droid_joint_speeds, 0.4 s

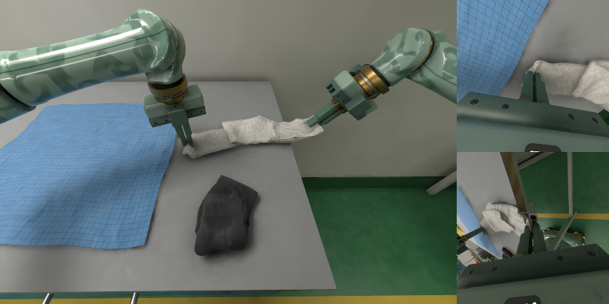R joints 104 50 -74 83 -95 95 2, 641 -220 180, 2 58 -81, 0 -81 -58, 5. L joints 115 28 -85 94 130 -113 -58, 592 101 173, 1 -6 -100, 32 -95 6, 3. Torso joints 98. Base. Head 0 48. Camera 269 0 486, 67 0 -74, 0 -100 0

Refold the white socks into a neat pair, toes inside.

[-0.01, -0.09, 0.01, 0.05, -0.03, -0.06, 0.15, 1.00, 0.04, 0.14, 0.02, 0.02, 0.08, -0.07, -0.08, 0.95, 0.000, 0.000, 0.000, 0.000, 0.00, 0.00]
